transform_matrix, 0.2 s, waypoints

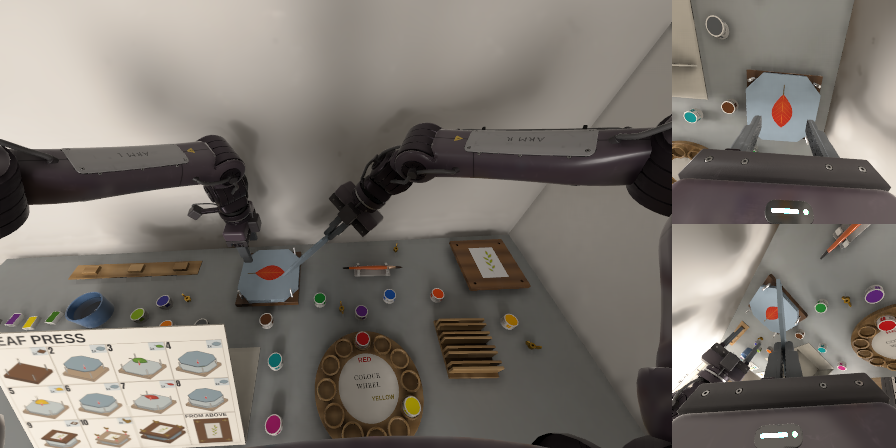R 531 -16 251, 2 57 -82, -64 -62 -45, 4. L 567 201 163, 0 0 -100, 100 -2 0, 63. Base. Camera 137 -3 711, 67 -4 -74, -6 -100 0
right matrix: 0.768 -0.640 0.017 0.531 -0.533 -0.625 0.571 -0.016 -0.355 -0.447 -0.821 0.251; gripper: 0.004
left matrix: 0.020 1.000 -0.001 0.567 1.000 -0.020 -0.003 0.201 -0.003 -0.001 -1.000 0.163; gripper: 0.063
base: 0.000 0.000 0.000

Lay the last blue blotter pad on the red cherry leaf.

right matrix: 0.907 -0.420 0.025 0.543 -0.297 -0.598 0.744 0.027 -0.298 -0.683 -0.667 0.212; gripper: 0.000
left matrix: 0.020 1.000 -0.002 0.567 1.000 -0.020 -0.001 0.201 -0.001 -0.002 -1.000 0.163
